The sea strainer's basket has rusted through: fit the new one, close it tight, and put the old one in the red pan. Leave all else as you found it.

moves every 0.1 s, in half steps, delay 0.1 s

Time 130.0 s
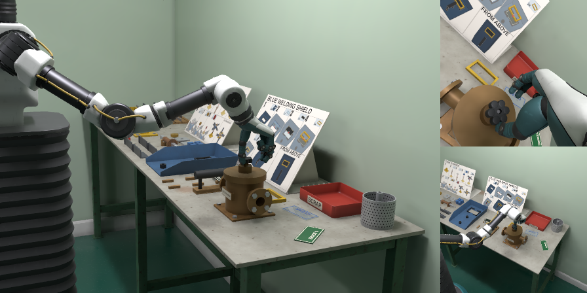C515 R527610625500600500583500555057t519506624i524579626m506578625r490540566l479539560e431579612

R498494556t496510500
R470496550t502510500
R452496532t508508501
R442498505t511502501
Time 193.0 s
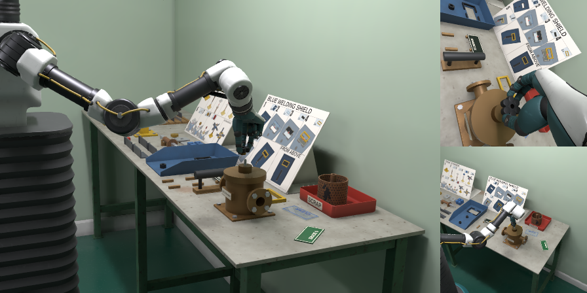C515 R516602627500600500540500591029t515524624i525569625m506569625r490541556l478541551e434577605

hold
hold
hold
hold
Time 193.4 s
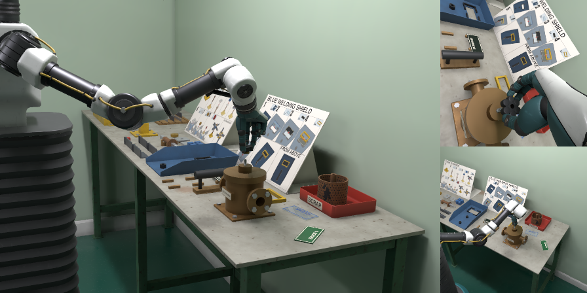C515 R519601626500600500538500592029t515524624i525569625m506569625r490542556l478541551e436573607

R495504503
R493510506
R493512506
R497510503
R496508501
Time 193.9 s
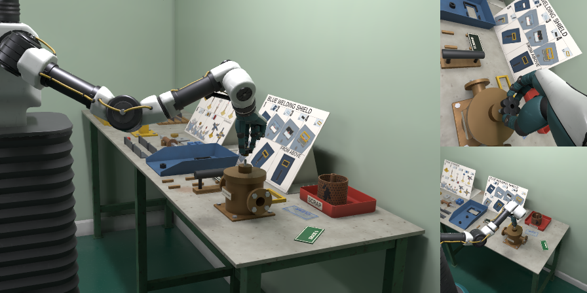C515 R518603627500600500538500592029t515524624i525569625m506569625r490542556l478541551e435574607

R496508501
R496506501t503536485i496480493r500501500
R496506501
R496506501
